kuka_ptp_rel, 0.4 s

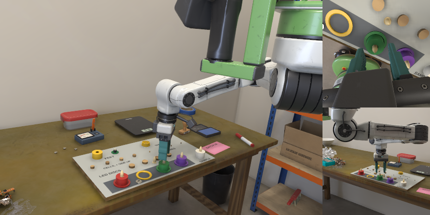R joints 66 88 -109 136 75 -78 46, 711 -52 818, 0 0 -100, 42 -91 0, 44. Torso joints 340. Camera 247 626 1234, 56 -77 -29, -79 -60 7

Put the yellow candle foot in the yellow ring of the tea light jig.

PTP_REL {A1 -1.94, A2 0.71, A3 1.93, A4 -11.51, A5 4.30, A6 1.49, A7 -10.00}
GRIP(46.8)
SET_torso({t1 3.1})
